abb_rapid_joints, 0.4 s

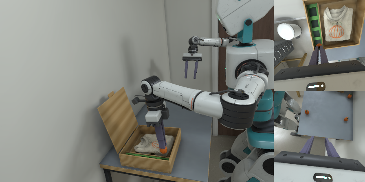R joints 96 82 -82 116 -65 84 -56, 382 -284 171, 7 43 -90, 100 1 8, 50. L joints 105 82 -99 108 -84 99 28, 370 434 115, -7 -1 -100, 5 -100 0, 8. Torso joints 308. Base. Camera 125 1075 609, 43 -84 -34, -90 -40 -14
T_ROB_R: MoveAbsJ [95.8,82.0,-82.3,115.9,-64.9,83.7,-56.2], vmax, fine, tool0;
T_ROB_R: g_MoveTo 50.1;
T_ROB_L: MoveAbsJ [104.8,82.3,-98.8,107.7,-84.3,98.5,28.5], vmax, fine, tool0;
T_ROB_L: g_MoveTo 8.2;
Set_torso [308.1];
Set_base [0.0,0.0,0.0];

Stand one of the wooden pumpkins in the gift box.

T_ROB_L: MoveAbsJ [102.8,82.5,-99.8,107.0,-85.7,95.9,27.5], vmax, fine, tool0;
T_ROB_L: g_MoveTo 5.9;
